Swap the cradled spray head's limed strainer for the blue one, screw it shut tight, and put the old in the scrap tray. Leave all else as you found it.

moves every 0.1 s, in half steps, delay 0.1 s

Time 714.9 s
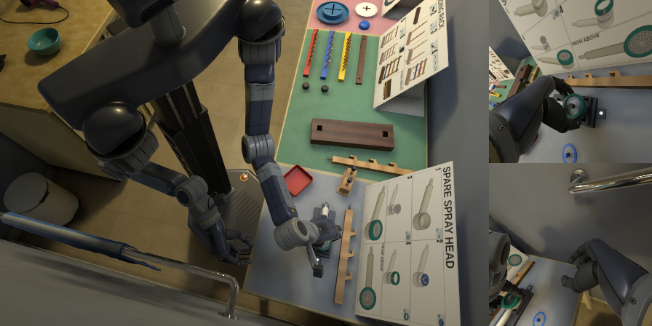C563 R488711289575565486481500402017t515524624i515570626m506543574r490540567l478539559e386697358 L544737302500600499411500454052t514487624i523420625m506420625r490457556l478459551e497699367

L499496502503428500500
L499496502502472501500
hold
L499496502500500500500
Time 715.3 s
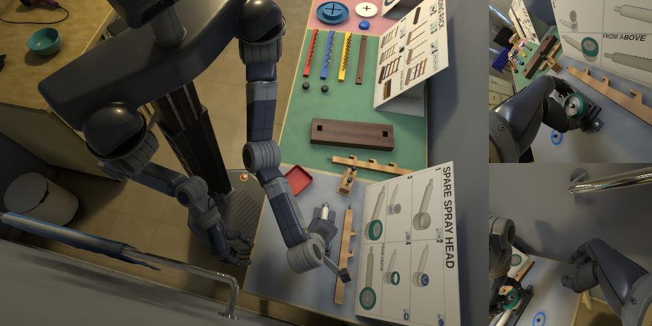C563 R488711289575565486481500402017t515524624i515570626m506543574r490540567l478539559e386697358 L544737302500600500438500421052t514486624i523419626m506420625r490457556l478459551e499687354

hold
hold
L500498503500504500500t501484498i500507499m500507498
L500498503500506500500t500493500i500503500m500503500
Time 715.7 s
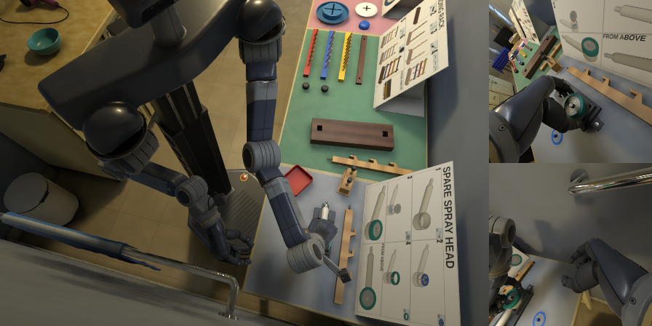C563 R488711289575565486481500402017t515524624i515570626m506543574r490540567l478539559e386697358 L544737302500600500438500422052t514486624i523419626m506420625r490457556l478459551e499687353

L499498502500506500500t500501500i500499500m500499500
L499498502500514500500t500502500i500498500m500498500
L500498503500550500500t500503500i500497500m500497500
L500500503500588500500t500504500i500496500m500496500
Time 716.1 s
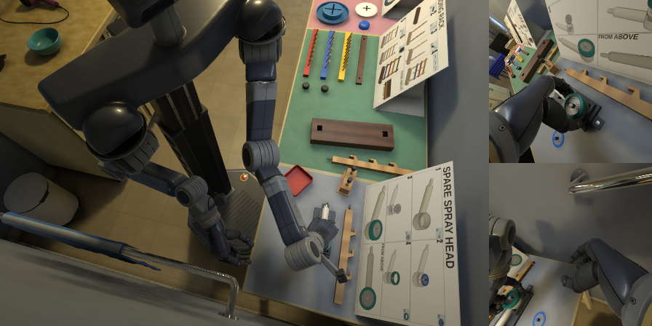C563 R488711289575565486481500402017t515524624i515570626m506543574r490540567l478539559e386697358 L544736302500600500429500429056t515488624i524417626m506417626r490457556l478459551e499689355

L497500503500606500500t500505500m500496500r500500503l500501501
L497498503500610500500t500503500r500501504l501502505
L499498504500610500500r500502507
L500500503500608500500m501500500
